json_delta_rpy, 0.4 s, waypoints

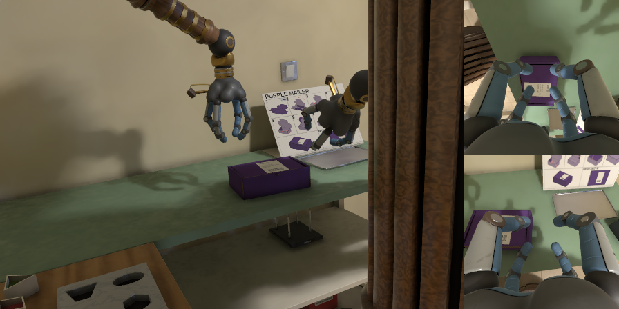R 577 -92 1026, 82 2 -57, -39 -71 -58, 71, tips 0 -45 179, 46 0 179, 0 45 179, -46 0 178. L 657 190 1048, 1 0 -100, 69 72 1, 56, tips 0 38 179, 38 -1 179, 0 -38 179, -39 0 179. Base. Camera -524 498 1299, 94 -25 -25, -28 -96 -9

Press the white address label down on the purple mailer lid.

{"done": true}
